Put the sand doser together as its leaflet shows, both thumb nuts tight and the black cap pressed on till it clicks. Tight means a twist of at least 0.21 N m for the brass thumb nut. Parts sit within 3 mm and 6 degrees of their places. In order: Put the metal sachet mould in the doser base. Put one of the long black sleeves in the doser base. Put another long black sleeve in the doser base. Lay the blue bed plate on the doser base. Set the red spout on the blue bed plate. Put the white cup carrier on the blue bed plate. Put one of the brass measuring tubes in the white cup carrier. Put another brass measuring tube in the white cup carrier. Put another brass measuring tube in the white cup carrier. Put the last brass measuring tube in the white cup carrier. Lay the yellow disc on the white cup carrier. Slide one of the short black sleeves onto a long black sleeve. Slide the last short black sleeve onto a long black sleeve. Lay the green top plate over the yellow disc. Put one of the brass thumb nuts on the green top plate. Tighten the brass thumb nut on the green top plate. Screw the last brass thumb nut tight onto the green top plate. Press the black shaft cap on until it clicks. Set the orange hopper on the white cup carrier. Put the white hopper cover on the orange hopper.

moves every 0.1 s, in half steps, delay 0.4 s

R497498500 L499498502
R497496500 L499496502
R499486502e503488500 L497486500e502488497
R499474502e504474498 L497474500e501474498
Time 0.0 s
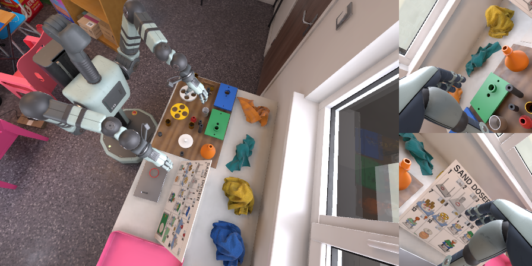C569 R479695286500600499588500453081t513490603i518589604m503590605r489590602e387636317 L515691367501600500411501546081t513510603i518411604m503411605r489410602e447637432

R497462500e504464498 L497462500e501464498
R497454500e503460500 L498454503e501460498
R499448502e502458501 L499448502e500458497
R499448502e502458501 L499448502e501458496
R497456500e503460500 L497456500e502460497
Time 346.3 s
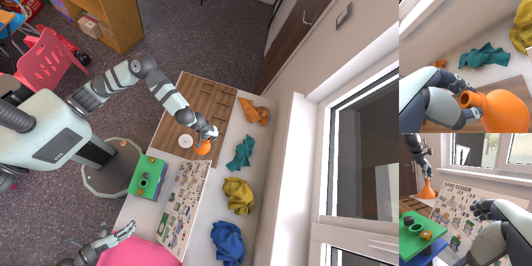C569 R441704227518563575598479493081t513478597i518600597m503600599r490601596e346645193 L530701315484598488404481480018t513477604i520445606m505447604r492465548e464628357

R504492511521516526500 L446474492483488530500
R504490511521514526500 L448478489483488530500
R504490511522516524500 L451480485484488531500
R504492511522516524500 L453482482484488531500t502474489
R503490512521516526500 L454484478484486528500e500502507
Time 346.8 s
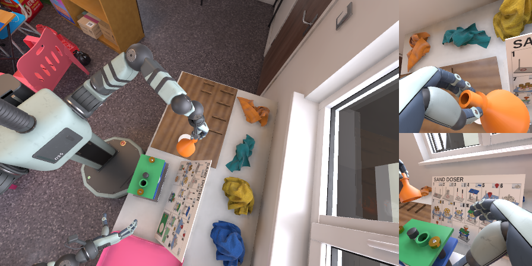C569 R443702230517550585597507477081t513478597i518600597m503600599r490601596e347643194 L514692314460586469416452475018t513477604i520445606m505447604r491464547e461626364

R503490512521516526500 L455486473483486530500
R502490511520514523500 L457488470483488530500
R503490512522514524500 L460492467483488530500
R504490511521516526500 L462494464483488530500
R504490511521516526500 L463496459483486530500
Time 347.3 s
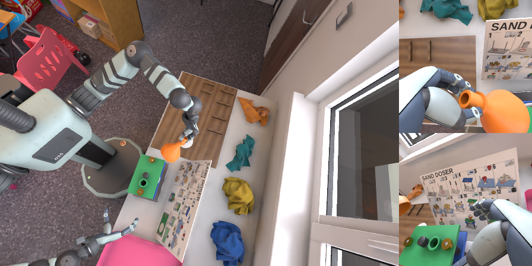C569 R445699233520537591587536467081t513478597i518600597m503600599r490601596e348641195 L501687308443566451436427475018t513477604i520445606m505447604r491464547e461627368

R503488512521516526500 L464496458484486528500
R502488511521516526500 L464498458483488530500
R502488511522516524500 L464500455483488530500
R503488512522516524500 L464500455484486528500
R503488512521514526500 L467498457485488526500
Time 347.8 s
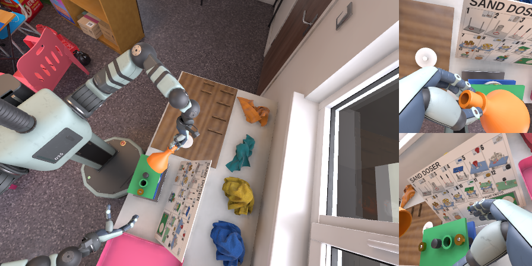C569 R446696236526523594570562465081t513478597i518600597m503600599r490601596e350639196 L490684298435539435462409483018t513477604i520445606m505447604r491464547e464634372

R502488511521514526500 L472500464485490524500t501474490i497520492
R502488511522516524500 L479510474490492517500
R502486514522516524500 L485518486494494511500
R502488514521516526500 L492514494
R502488511521516526500
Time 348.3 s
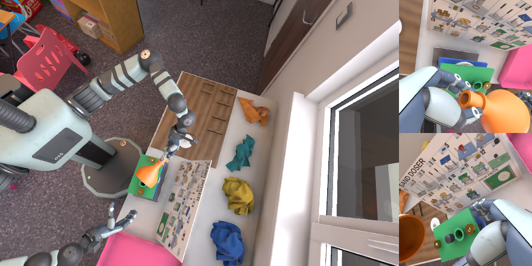C569 R448692239536512592547583471081t513478597i518600597m503600599r490601596e351637197 L481683285437511423489401494018t513477604i520445606m505447604r491464547e467645377

R502486511522516524500
R502486511522514524500
R502488511520514523500
R502490511517512520500 Lt506473490i498518493
R500500510512508514500
